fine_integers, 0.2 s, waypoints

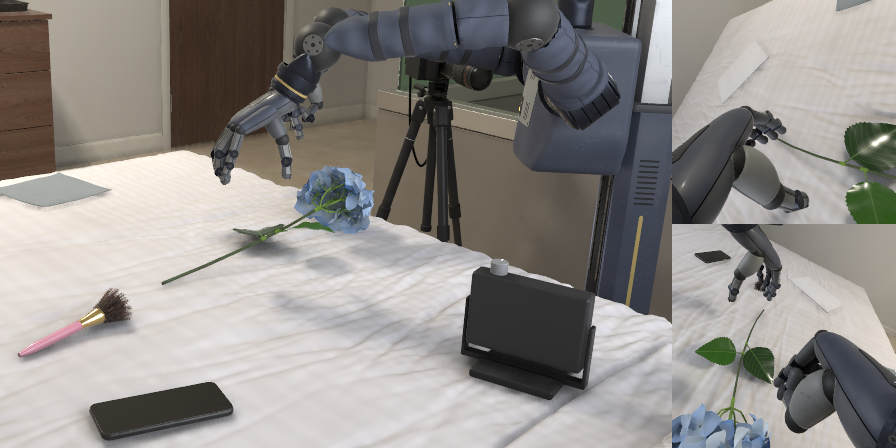R 566 240 177, -11 25 -96, 75 65 9, 0, tips 21 44 80, 17 48 125, 6 43 74, -10 40 66, -23 39 60. L 622 447 156, -7 1 -100, -99 -11 7, 80, tips 15 1 124, 21 -94 125, 4 -94 125, -13 -95 121, -27 -93 108. Camera 475 1864 547, 1 -95 -31, -100 -3 5
56650,24044,17677,-12010,-26681,-2769,0,2114,4438,8031,1717,4790,12453,593,4338,7397,-979,4007,6643,-2252,3888,5952,62188,44679,15587,23120,-20616,-916,7983,1456,66,12432,2102,-9400,12520,402,-9435,12549,-1263,-9506,12121,-2721,-9288,10781

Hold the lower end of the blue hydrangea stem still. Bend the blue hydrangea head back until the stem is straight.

56678,23873,17808,-11967,-26664,-2700,0,2188,4448,8008,1668,4865,12463,602,4359,7441,-981,4007,6634,-2234,3861,5942,62093,44656,15751,23068,-20592,-965,7988,1480,16,12410,2098,-9443,12518,408,-9416,12541,-1259,-9521,12119,-2783,-9587,10644
